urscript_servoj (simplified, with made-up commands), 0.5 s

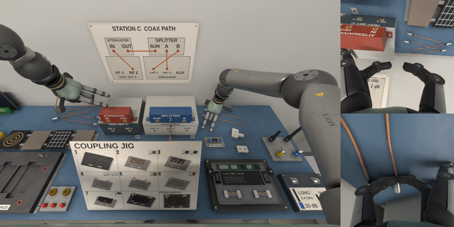R joints 91 23 -126 57 -54 26 -32, 663 -230 0, 0 15 -99, -96 28 4, 0, tips 0 -9 127, 23 97 134, 0 7 129, -23 91 138. L joints 131 64 -126 113 -70 1 46, 560 373 237, 37 0 -93, 0 100 0, 22, tips 0 21 129, 23 -101 131, 0 -19 130, -23 -102 129. Torso joints 725. Base. Head 0 49. Camera 133 1 649, 66 0 -75, 0 -100 0
right: servoj([1.5908, 0.3948, -2.1942, 0.9947, -0.9371, 0.4472, -0.5581])
right: rq_move(255)
right: set_thumb([0.000, -0.009, 0.127])
right: set_index([0.023, 0.097, 0.134])
right: set_middle([0.000, 0.007, 0.129])
right: set_ring([-0.023, 0.091, 0.138])
left: servoj([2.2870, 1.1223, -2.1970, 1.9648, -1.2196, 0.0107, 0.7979])
left: rq_move(210)
left: set_thumb([0.000, 0.021, 0.129])
left: set_index([0.023, -0.101, 0.131])
left: set_middle([0.000, -0.019, 0.130])
left: set_ring([-0.023, -0.102, 0.129])
set_torso([0.725])
set_base([0.000, 0.000, 0.0000])
set_head([0.0007, 0.8501])

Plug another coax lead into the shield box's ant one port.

right: servoj([1.7446, 0.4629, -2.1498, 1.1399, -1.0476, 0.4406, -0.5366])
right: set_thumb([0.000, -0.003, 0.124])
right: set_index([0.023, 0.094, 0.136])
right: set_middle([0.000, -0.005, 0.124])
right: set_ring([-0.023, 0.093, 0.137])
left: servoj([2.2890, 1.1248, -2.1967, 1.9679, -1.2213, 0.0103, 0.7983])
left: set_index([0.023, -0.103, 0.129])
left: set_ring([-0.023, -0.103, 0.129])
